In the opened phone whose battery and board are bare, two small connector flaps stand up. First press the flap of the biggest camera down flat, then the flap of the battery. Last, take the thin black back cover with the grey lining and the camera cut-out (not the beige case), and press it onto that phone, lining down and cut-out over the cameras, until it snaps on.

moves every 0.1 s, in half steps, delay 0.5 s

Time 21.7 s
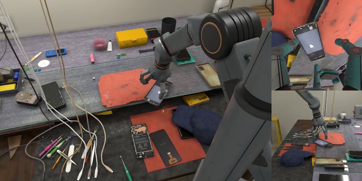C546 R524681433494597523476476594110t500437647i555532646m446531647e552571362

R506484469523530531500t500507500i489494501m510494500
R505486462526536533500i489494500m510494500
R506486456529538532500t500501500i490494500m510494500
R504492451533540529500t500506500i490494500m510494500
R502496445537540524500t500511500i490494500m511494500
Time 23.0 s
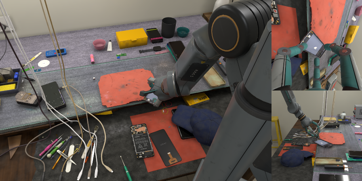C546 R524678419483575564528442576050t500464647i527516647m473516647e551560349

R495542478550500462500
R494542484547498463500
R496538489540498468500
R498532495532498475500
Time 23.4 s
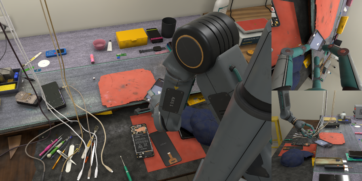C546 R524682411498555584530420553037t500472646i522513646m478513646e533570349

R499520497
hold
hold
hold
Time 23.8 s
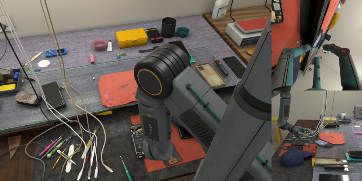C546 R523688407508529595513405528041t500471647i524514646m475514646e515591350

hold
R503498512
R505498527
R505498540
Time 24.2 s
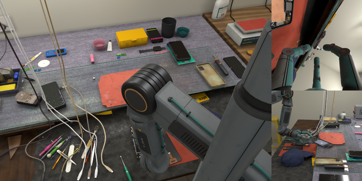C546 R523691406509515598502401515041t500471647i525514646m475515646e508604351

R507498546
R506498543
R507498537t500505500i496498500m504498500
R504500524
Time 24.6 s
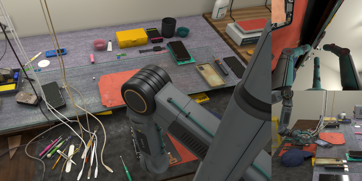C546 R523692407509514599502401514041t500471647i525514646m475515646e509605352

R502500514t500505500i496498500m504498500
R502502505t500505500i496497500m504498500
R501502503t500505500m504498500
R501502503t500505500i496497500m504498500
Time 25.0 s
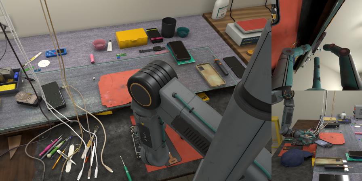C546 R523692414509514599502401514041t500471647i525514646m475515646e513604356

R501502503t500505500i496498500m504497500
R504502502t500505500i496498500m504497500
Rt500505500i496498500m504497500
Rt500505500i496498500m504498500
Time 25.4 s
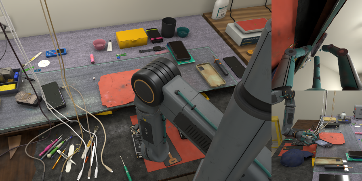C546 R524692417509514599502401514032t500477647i521513646m479513646e515604358

Rt500505500i496498500m504498500
Rt500505500i496498500m504498500
Rt500505500i496497500m504497500
Rt500499500i496497500m504497500
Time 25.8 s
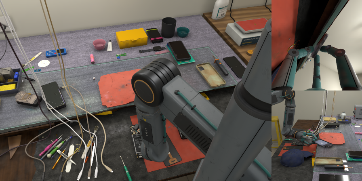C546 R524693417509514599502401514020t500484647i516509646m484510646e515605359

Rt500499500i496497500m505497500
R500488500t500499499i495497499m505497499
R500472500501500498500i495497500m505497500
R498456499500498487500t500503499i498499499m502498499
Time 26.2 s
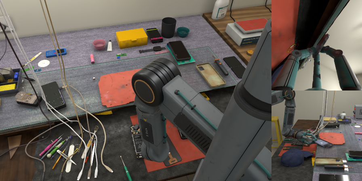C546 R524693417509514599502401514010t500489647i512507647m488507647e515605359

R495446496499496464500t500508497i493496495m507496495
R489442495496492438500t500512494i488493491m512493491
R484440492495488413500t500512494i487492491m513492491
R479444492494488397500
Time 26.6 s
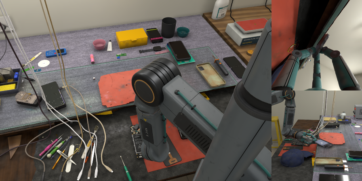C546 R524692417509514599502401514004t500488647i508505647m492505647e515605359

R479452492495488386500
R479460492494488384500
R478468491493488381500
R478476490493488381500
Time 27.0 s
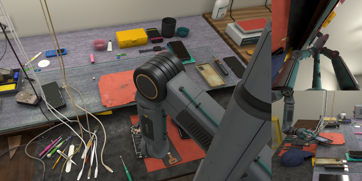C546 R523685417509513599485402515000t500490647i506504646m494504646e516598356

R478484491493488381500
R478492491493490381500
R478498491493492381500
R478502491493492381500
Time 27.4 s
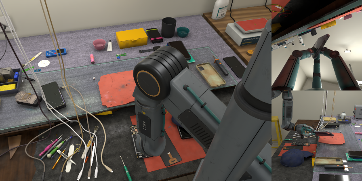C546 R519676416510511599430430515000t500491646i506504646m495503646e516591352

R478508490493492381500
R478512490493492381500
R479518492493494381500
R479524492495494382500
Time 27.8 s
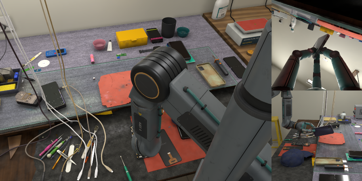C546 R515673414510509599401491510000t500491646i506504646m495503646e514589348

R479532492494496384500
R482536491494496393500
R484536492495498409500
R487538494497498432500
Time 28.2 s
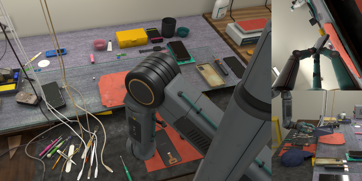C546 R511674413510506599417556505000t500491646i506504646m495503646e511592346

R493542497497498461500
R498544499
R502540501
R503536499
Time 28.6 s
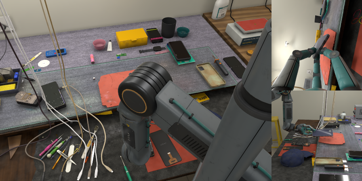C546 R508679412510503599469595500000t500491646i506504646m495503646e507599346

R503530499
R503524499500500500500t500505497i494496496m506496496
Rt500500501i499500500m500499500
Rt500498500i502501500m498501500
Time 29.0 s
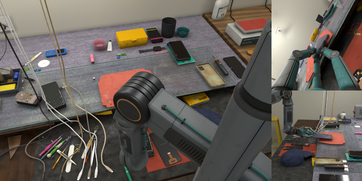C546 R506686411510502599499600498000t500491646i506504646m495503646e504606346

Rt500496500i504502500m496502500
Rt500490499i509505500m490505500
Rt500482499i518510500m480511500
Rm483509501
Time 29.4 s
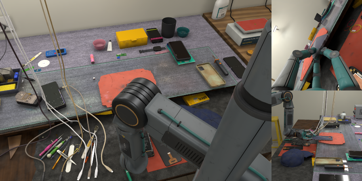C546 R506692411510502599499600498000t500491646i506504646m495504646e502612347

Rt500491500i511506500m489506500
hold
hold
hold
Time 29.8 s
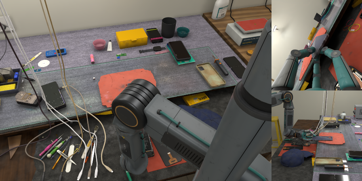C546 R506693411510502599499600498008t500486647i510506646m491506646e502613347

hold
R500498482
R499496462
R495492442499500506500
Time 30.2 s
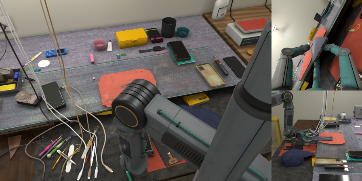C546 R506693411510502599499600498042t500471646i525514646m475514646e502613347

R495486436495500515500
R496478454487502540500
R500470478479504563500t500493500i506503500m494503500
R501464498473506580500t500481500i516509500m484509500
R503464508467510586500t500475500i522513500m478513500
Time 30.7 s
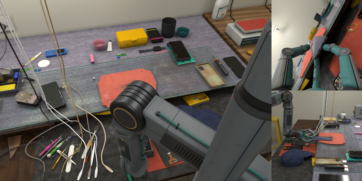C546 R506693407510502599499600498042t500471646i525515646m474515646e501613345

R504464511466514588500
R505466513465516587500
R506468514463520586500
R506470516463522586500i502501500
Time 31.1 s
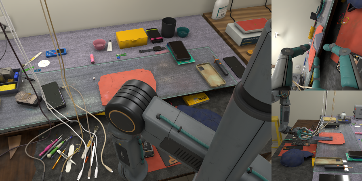C546 R505690400509510599481598492044t500470646i526515646m474515646e499605338

R507470517462524584500
R507472517460528583500
R509474518457530579500
R510476520454532578500
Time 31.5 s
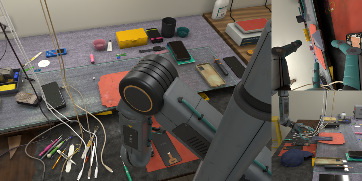C546 R505685402505534594431569478093t500445646i547527646m453527646e508587338

R511478523453536575500
R510480525450538571500
R510484525446542567500
R511486528443544563500
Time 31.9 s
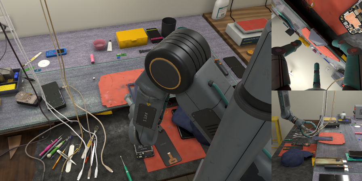C546 R505681405496554584405523481095t500445646i548528646m452528646e522572340

R513488528439546557500
R511492528439546548500
R508494524446540534500
R508498520457532519500
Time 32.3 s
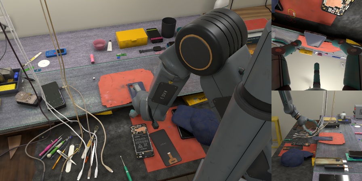C546 R506678408485571569403478502095t500445646i548528646m452528646e536563341

R506500514468526511500
R507500512472522507500
R506502512473522505500
R502504514467526504500
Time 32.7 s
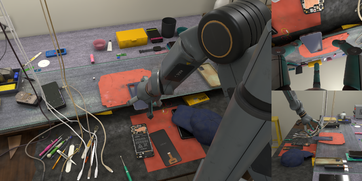C546 R507677412476584548419455538095t500445646i548528646m452528646e546559345

R500510522456540499500
R502516528447554490500
R502522528448562479500
R502520523456558472500
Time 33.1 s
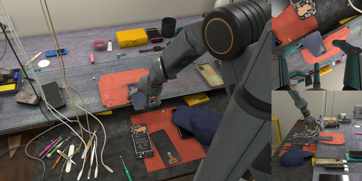C546 R508678415475591534430459558095t500445646i548528646m452528646e549560349

R499516515471546473500
R500510509482530478500
R501506503
R502502501495508496500
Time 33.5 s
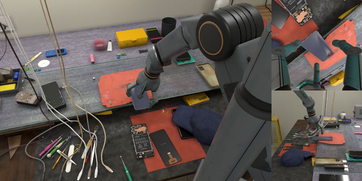C546 R508680418482597515446477581095t500445646i548528646m452528646e548566355

hold
hold
hold
R496512498500506500500
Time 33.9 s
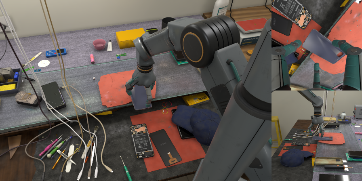C546 R509683420498600501466498594095t500445646i548528646m452528646e543576362

R491526496500510500500
R490536497501512498500
R493532497500510500500
R496520498502506501500
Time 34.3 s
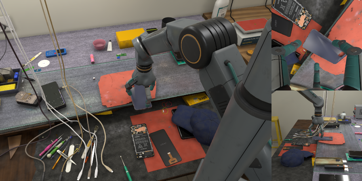C546 R509683420500600499469500595095t500445646i548528646m452528646e542578363

hold
hold
R501500498500500500500t500506500i494497500m506497500
Rt500502500i498499500m502499500
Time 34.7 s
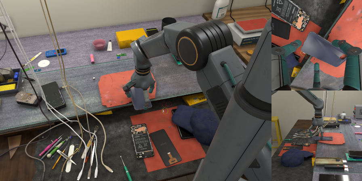C546 R507688420500600499474501596095t500445646i548528646m452528646e541580364

Rt500505500i493496500m507496500
Rt500505500
hold
Rt500505500i500499500m500500501
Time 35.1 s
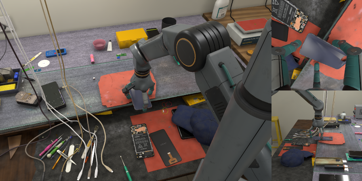C546 R507690420500600500476500597095t500445646i548528646m452528646e540581364

Rt500501500i497498500m503498500
Rt500504500i493496500m507496500
hold
Rt500505499i493496499m507496499
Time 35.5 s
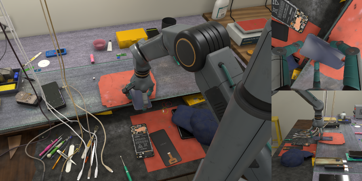C546 R507690420500600500476500597082t500451646i542525646m457525646e540581365

Rm507497499
hold
Rt500501500
hold
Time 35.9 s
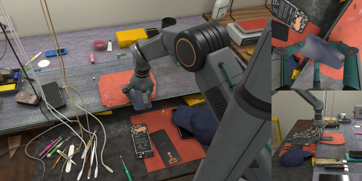C546 R507690420500600500476500597077t500454647i540523647m459523647e540581364

hold
R502482496
R503468490
R508464460
R514474425500502500500
R518486393500504500500
R520494376
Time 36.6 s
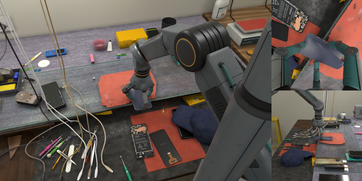C546 R507690420500600500476500597074t500457646i541522646m460522646e540581364

R521500368500504500500
R522508371498504499500
R522524386498504499500
R518542402
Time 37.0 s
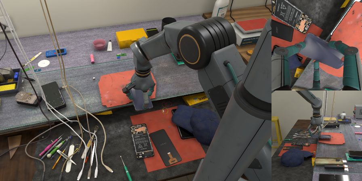C546 R508686417500600500476500597074t500457646i541522646m460522646e541576360

R515558418
R513564431500502500500
R510558443
R508546455
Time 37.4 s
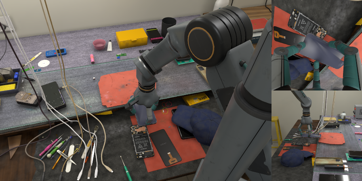C546 R511685394500600500478500598074t500457646i541522646m460522646e542565350

R505528471
R504514487
hold
hold
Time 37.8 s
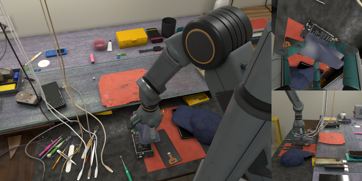C546 R513694379500600500479500598074t500457646i541522646m460522646e539564347

hold
R491506496500502504500
R482514491502502510500
R478522490503502512500
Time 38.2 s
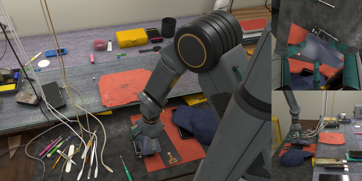C546 R514700374500600500480500598074t500457646i541522646m460522646e536566347

R482522491504502511500
R487518496
R492514498
R493508501
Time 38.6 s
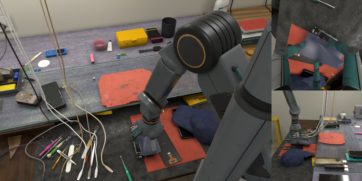C546 R514701373499600500480500598074t500457646i541522646m460522646e536567347

R492502503499500502500
R490500502
R490498502498500499500
R493500501498500495500
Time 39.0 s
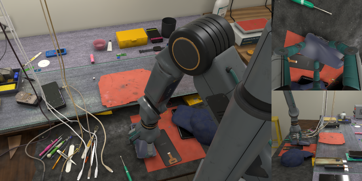C546 R510705372494600502481497598074t500457646i541522646m460522646e534569348

R496502500499500493500
R498504499497500492500
R500504500497500492500
R500504500
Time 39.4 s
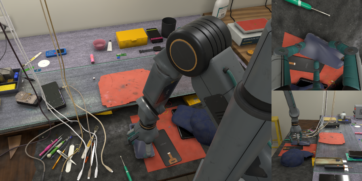C546 R509706372493600501482497598074t500456646i540522646m459522646e533570349

R500504500
hold
R503502499
hold
